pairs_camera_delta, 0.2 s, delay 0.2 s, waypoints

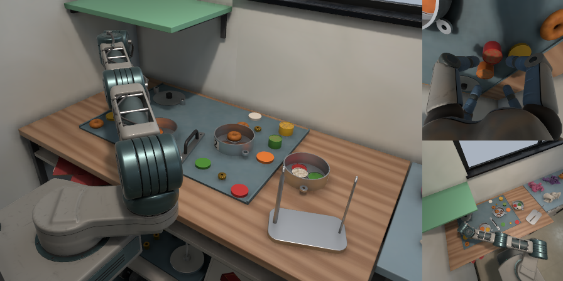R -292 -150 1293, -2 57 82, -70 -59 39, 78, tips 0 -49 157, 49 0 157, 0 48 158, -48 0 158. Base. Camera 667, 2 -84 -55

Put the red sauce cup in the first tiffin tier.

position x=-1 y=+22 z=+15 rotation rx=+0.2 ry=+0.0 rz=-0.1 grip=+2 thumb thumb_x=+0 thumb_y=+0 thumb_z=+0 index index_x=+1 index_y=+0 index_z=+0 middle middle_x=+0 middle_y=+1 middle_z=+0 ring ring_x=-1 ring_y=+0 ring_z=+0 | base forward=+0 left=+0 turn_left=+0.0
